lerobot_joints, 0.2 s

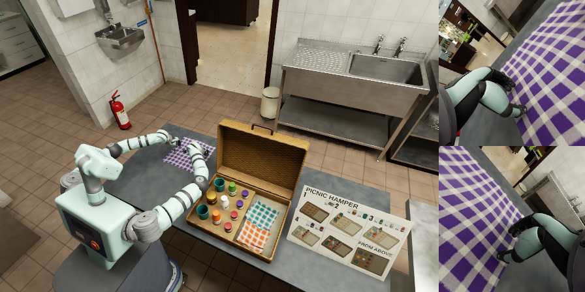R joints 90 35 -70 61 73 -71 73, 727 -104 816, 0 0 -100, 100 0 0, 44, tips 12 11 105, 18 67 105, 3 68 105. L joints 87 35 -62 61 70 -74 70, 729 113 816, 0 0 -100, -100 0 0, 44, tips 13 -11 104, 18 -67 105, 4 -67 105. Torso joints 149. Base. Camera -125 -732 1944, 62 36 -70, 47 -88 -5
{"right_j1.pos": 90.3, "right_j2.pos": 35.2, "right_j3.pos": -69.9, "right_j4.pos": 61.4, "right_j5.pos": 73.3, "right_j6.pos": -71.3, "right_j7.pos": 72.9, "right_grip.pos": 54, "right_thumb_x.pos": 12.3, "right_thumb_y.pos": 11.3, "right_thumb_z.pos": 104.7, "right_index_x.pos": 17.6, "right_index_y.pos": 67.3, "right_index_z.pos": 105.3, "right_middle_x.pos": 3.4, "right_middle_y.pos": 67.9, "right_middle_z.pos": 105.5, "left_j1.pos": 86.7, "left_j2.pos": 34.6, "left_j3.pos": -62.1, "left_j4.pos": 61.1, "left_j5.pos": 70.5, "left_j6.pos": -74.3, "left_j7.pos": 70.2, "left_grip.pos": 54, "left_thumb_x.pos": 13.0, "left_thumb_y.pos": -11.2, "left_thumb_z.pos": 104.3, "left_index_x.pos": 17.8, "left_index_y.pos": -67.3, "left_index_z.pos": 105.0, "left_middle_x.pos": 3.6, "left_middle_y.pos": -67.5, "left_middle_z.pos": 105.4, "t1.pos": 149.1, "forward.pos": 0.0, "left.pos": 0.0, "turn_left.pos": 0.0}

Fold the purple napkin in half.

{"right_j1.pos": 90.0, "right_j2.pos": 34.9, "right_j3.pos": -69.9, "right_j4.pos": 61.1, "right_j5.pos": 72.8, "right_j6.pos": -70.8, "right_j7.pos": 72.9, "right_grip.pos": 55, "right_thumb_x.pos": 12.5, "right_thumb_y.pos": 10.5, "right_thumb_z.pos": 104.6, "right_index_x.pos": 17.6, "right_index_y.pos": 66.7, "right_index_z.pos": 105.2, "right_middle_x.pos": 3.5, "right_middle_y.pos": 68.1, "right_middle_z.pos": 105.4, "left_j1.pos": 86.4, "left_j2.pos": 34.5, "left_j3.pos": -62.2, "left_j4.pos": 60.9, "left_j5.pos": 70.0, "left_j6.pos": -73.9, "left_j7.pos": 70.1, "left_grip.pos": 54, "left_thumb_x.pos": 13.1, "left_thumb_y.pos": -11.0, "left_thumb_z.pos": 104.3, "left_index_x.pos": 17.8, "left_index_y.pos": -67.4, "left_index_z.pos": 105.0, "left_middle_x.pos": 3.6, "left_middle_y.pos": -68.1, "left_middle_z.pos": 105.3, "t1.pos": 149.1, "forward.pos": 0.0, "left.pos": 0.2, "turn_left.pos": 0.0}
